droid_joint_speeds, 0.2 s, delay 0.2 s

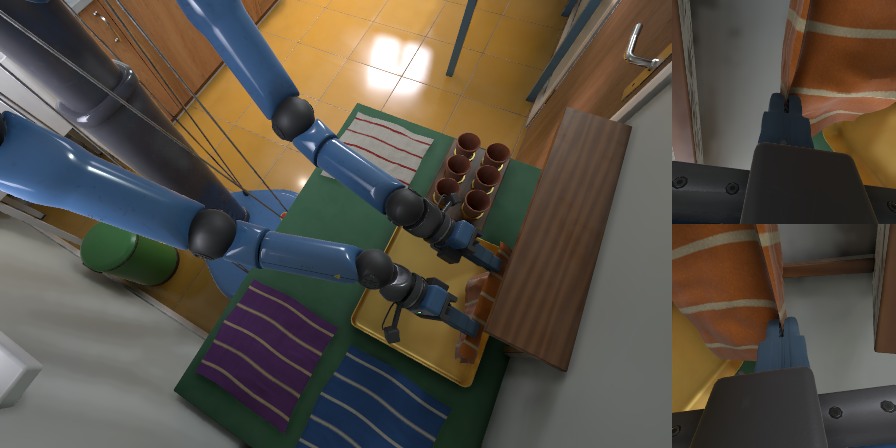R joints -16 34 59 -33 -28 -55, 817 -59 139, 93 1 -36, 36 1 93, 2. L joints -14 32 61 -30 -28 -58, 815 83 138, 93 1 -36, -36 0 -93, 2. Torso joints 641. Base. Camera 656 -197 796, -25 30 -92, 87 48 -8

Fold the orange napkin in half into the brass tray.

[0.02, 0.16, -0.36, -0.33, 0.19, 0.35, 0.97, 0.02, 0.14, -0.32, -0.26, 0.19, 0.27, 0.97, 0.000, 0.000, 0.000, 0.00]
